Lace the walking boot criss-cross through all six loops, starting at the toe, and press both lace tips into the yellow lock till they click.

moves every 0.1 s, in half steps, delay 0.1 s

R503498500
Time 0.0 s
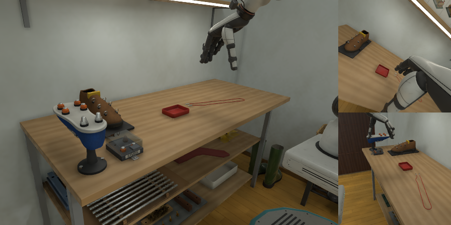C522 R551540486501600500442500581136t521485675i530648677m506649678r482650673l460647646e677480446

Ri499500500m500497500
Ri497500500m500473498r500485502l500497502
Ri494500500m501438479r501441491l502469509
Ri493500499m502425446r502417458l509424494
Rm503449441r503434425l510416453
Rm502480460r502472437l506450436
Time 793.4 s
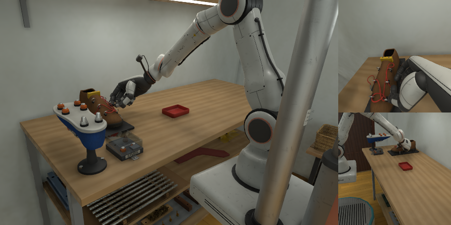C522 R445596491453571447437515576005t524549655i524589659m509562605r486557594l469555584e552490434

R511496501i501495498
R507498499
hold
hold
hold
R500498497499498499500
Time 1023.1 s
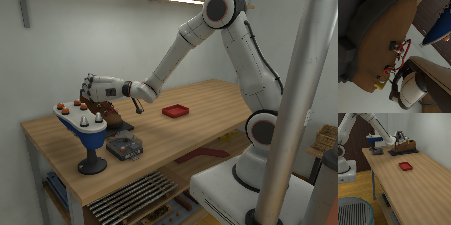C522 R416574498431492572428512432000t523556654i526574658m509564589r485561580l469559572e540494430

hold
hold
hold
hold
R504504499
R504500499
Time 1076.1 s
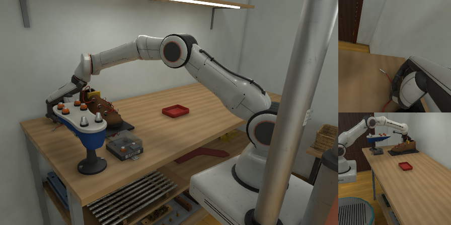C522 R391614481503600501400503494000t525555654i526578656m509561596r486558586l470557577e511524438

Rm500500503r500500503l500499502
Rm499500503r500500503l500500502
Rm499500503r500500503l500500502
R503496500t500499500i499502500m500500503l500500502
R503492500t500499500m500500503r500499502l501500502
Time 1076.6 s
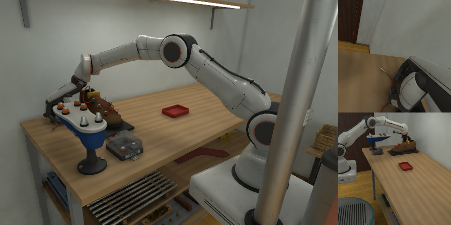C522 R391614481503600501400503494004t524548654i526585656m509562602r486559592l469556582e511524438

R503486500t500498500i499502500m500500503l501499502
R502480493500496500500i500501500
R504478486500492500500r500499501
R503482476499486501500
R502488466500482503500
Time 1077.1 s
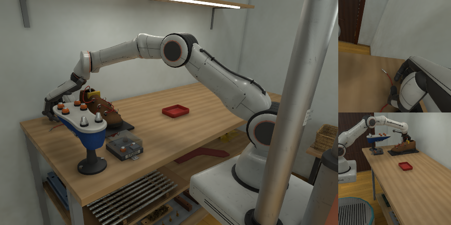C522 R391610479502600501401503490007t524546654i525588657m509561605r486557594l470555585e511522438

R500492462500480503500
R503496462499480501500
R503500470499484501500
R502498482499490501500
R503496492
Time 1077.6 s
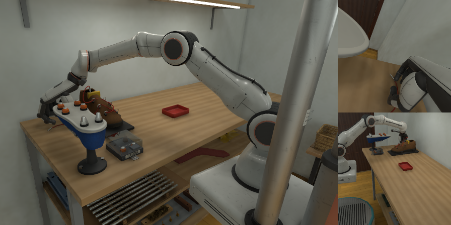C522 R391610470500600501404501473007t524546654i525588657m509561605r486557594l470555585e511521436

R503498497
hold
hold
hold
hold
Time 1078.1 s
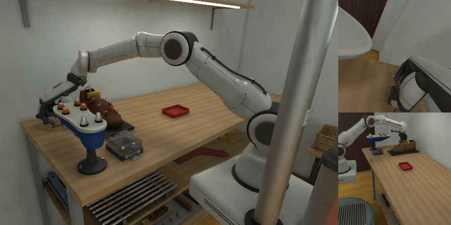C522 R391610469500600500404500472007t524546654i525588657m509561605r486557594l470555585e511521436

hold
hold
hold
hold
hold
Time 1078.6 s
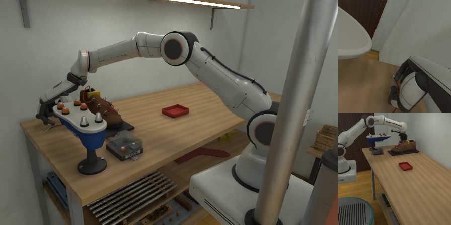C522 R391610469500600500404500472007t524546654i525588657m509561605r486557594l470555585e511521436

hold
hold
hold
hold
hold
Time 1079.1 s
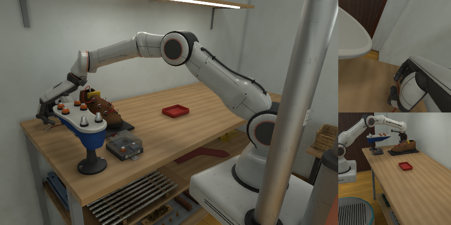C522 R391610469500600500404500472007t524546654i525588657m509561605r486557594l470555585e511521436

hold
hold
hold
hold
hold
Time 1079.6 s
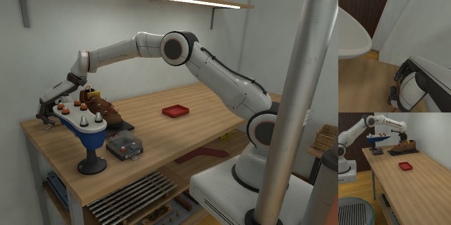C522 R391610469500600500404500472007t524546654i525588657m509561605r486557594l470555585e511521436

hold
hold
hold
hold
hold
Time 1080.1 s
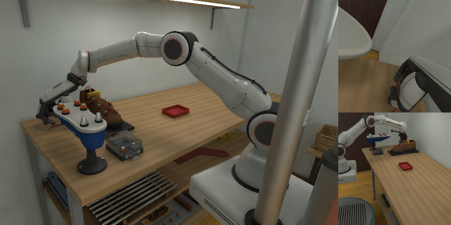C522 R391610469500600500404500472007t524546654i525588657m509561605r486557594l470555585e511521436

hold
hold
hold
hold
hold
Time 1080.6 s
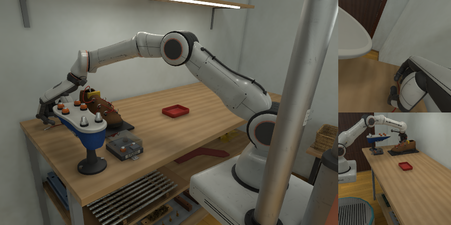C522 R391610469500600500404500472007t524546654i525588657m509561605r486557594l470555585e511521436

hold
hold
hold
hold
hold
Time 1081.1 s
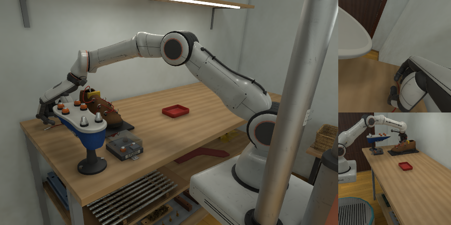C522 R391610469500600500404500472007t524546654i525588657m509561605r486557594l470555585e511521436

hold
hold
hold
hold
hold
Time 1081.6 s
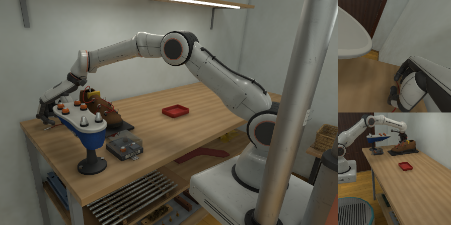C522 R391610469500600500404500472007t524546654i525588657m509561605r486557594l470555585e511521436

hold
hold
hold
hold
hold
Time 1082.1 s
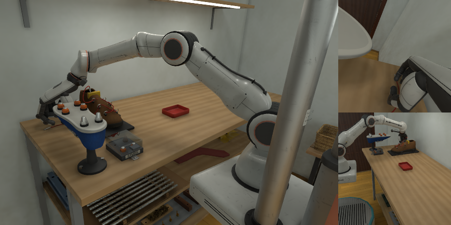C522 R391610469500600500404500472007t524546654i525588657m509561605r486557594l470555585e511521436

hold
hold
hold
hold
hold
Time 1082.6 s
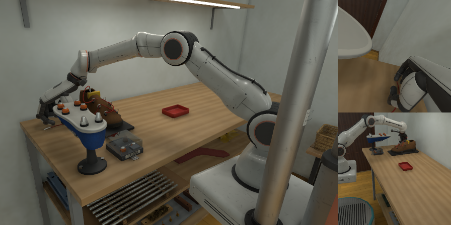C522 R391610469500600500404500472007t524546654i525588657m509561605r486557594l470555585e511521436

hold
hold
hold
hold
hold
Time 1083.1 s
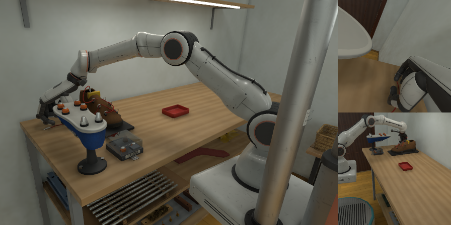C522 R391610469500600500404500472007t524546654i525588657m509561605r486557594l470555585e511521436

hold
hold
hold
hold
hold
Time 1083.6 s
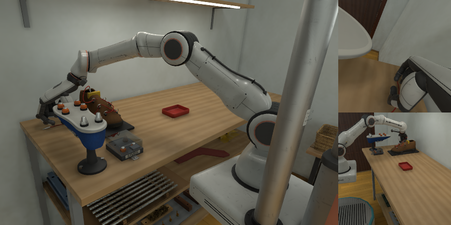C522 R391610469500600500404500472007t524546654i525588657m509561605r486557594l470555585e511521436

hold
hold
hold
hold
hold
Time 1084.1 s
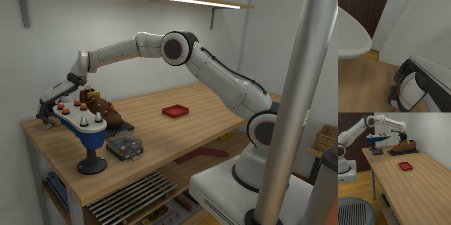C522 R391610469500600500404500472007t524546654i525588657m509561605r486557594l470555585e511521436

hold
hold
hold
hold
hold
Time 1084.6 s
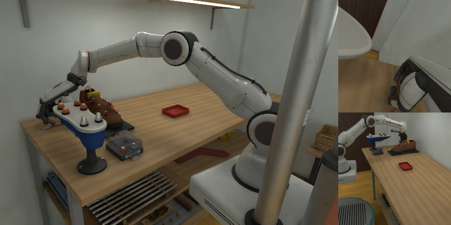C522 R391610469500600500404500472007t524546654i525588657m509561605r486557594l470555585e511521436

hold
hold
hold
hold
R501496499500504500500
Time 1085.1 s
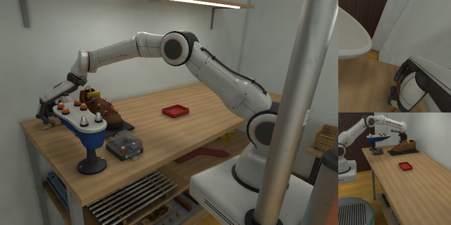C522 R391610469500600500404500472007t524546654i525588657m509561605r486557594l470555585e511521436

R500496500500512500500
R497496500500520500500
R496498498501526501500
R494498500501532501500
R494496500500534500500
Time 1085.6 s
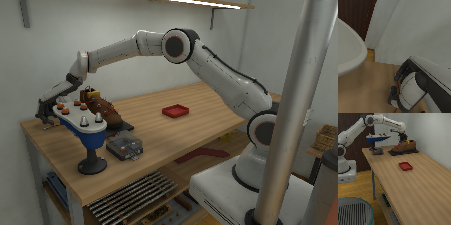C522 R390610469500600500401500489007t524546654i525588657m509561605r486557594l470555585e512518433

R493496498500536500500
R493496498503536500500
R494498500503536500500
R494496500503534500500
R494496500503534500500
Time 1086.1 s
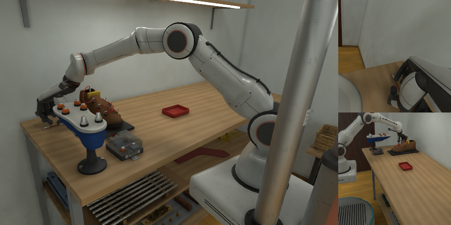C522 R387610469501600499403501523007t524546654i525588657m509561605r486557594l470555585e513515428

R493496498503534500500
R492498500503536500500
R492498500503536500500
R493498498503536500500
R494496500503536500500
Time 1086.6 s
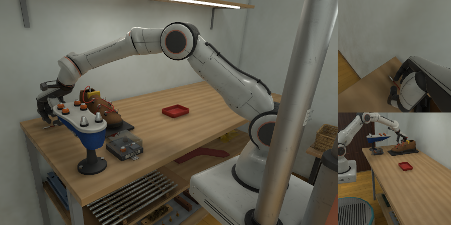C522 R385610469500600500418500557007t524546654i525588657m509561605r486557594l470555585e510516424

R494496500503534500500
R494496500503530500500
R496498498501522499500
R499498501501514499500
hold
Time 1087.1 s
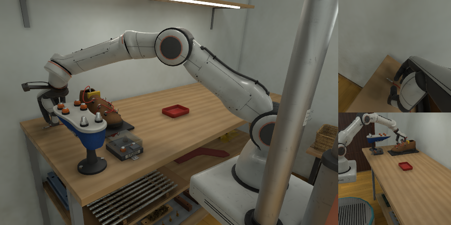C522 R383609469500600500433500574007t524546654i525588657m509561605r486557594l470555585e506520421

hold
hold
R501496499500502500500
hold
hold
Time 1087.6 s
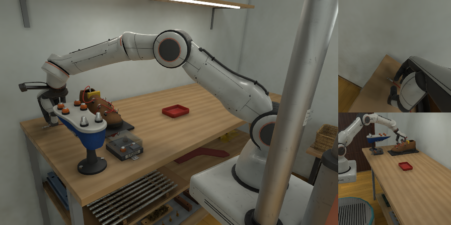C522 R383609470500600501435500576007t524546654i525588657m509561605r486557594l470555585e506520421

hold
hold
hold
hold
hold
